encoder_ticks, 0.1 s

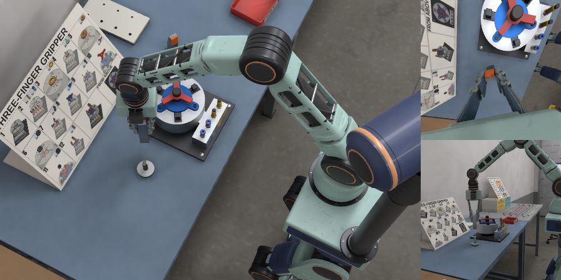R joints 1 36 14 95 -11 51 81, 545 88 161, -1 0 -100, -89 -45 1, 23. Torso joints 408. Base. Camera 49 682 1849, 17 -35 -92, -89 -47 1
2055,2454,2209,3126,1928,2634,2971,23,408,0,0,2048

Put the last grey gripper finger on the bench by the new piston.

2005,2525,2199,3069,1917,2615,3029,0,409,0,0,2048
